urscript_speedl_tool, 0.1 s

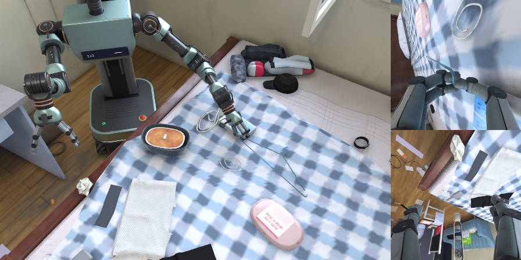R -519 978 718, 9 87 -49, 98 0 18, 126, tips 0 -75 146, 12 74 147, -12 74 147. L 218 1255 947, 47 63 -62, -37 78 50, 0, tips 0 4 128, 12 -1 129, -12 -2 129. Camera 1309, -1 78 63, 100 1 0

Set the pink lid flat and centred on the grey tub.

speedl(in_tool([0.000, 0.000, 0.000, 0.00, 0.00, 0.00]), a=5) # right
rq_move(0) # right
set_thumb([0.000, 0.000, 0.000]) # right
set_index([0.000, 0.000, 0.000]) # right
set_middle([0.000, 0.000, 0.000]) # right
speedl(in_tool([-0.047, -0.064, 0.086, 0.02, 0.25, 0.17]), a=5) # left
rq_move(255) # left
set_thumb([0.000, 0.000, 0.000]) # left
set_index([0.000, 0.000, 0.000]) # left
set_middle([0.000, 0.000, 0.000]) # left
